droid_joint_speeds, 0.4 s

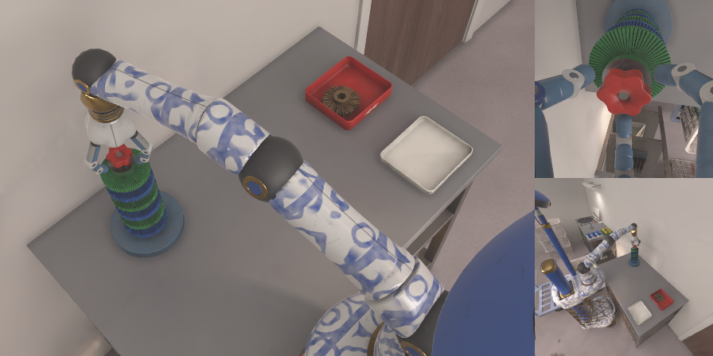R joints -6 56 14 37 -12 81 -140, 703 123 288, 13 3 -99, -90 43 -10, 62, tips 0 -39 147, 34 20 146, -34 20 146. Torso joints 591. Base. Camera -2 368 1232, 41 -36 -84, -70 -71 -3

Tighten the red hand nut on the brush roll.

[0.00, 0.00, 0.00, 0.00, 0.00, 0.00, 0.00, 0.66, 0.000, 0.016, 0.000, -0.012, -0.008, 0.000, 0.012, -0.006, 0.000, 0.000, 0.000, 0.000, 0.000]
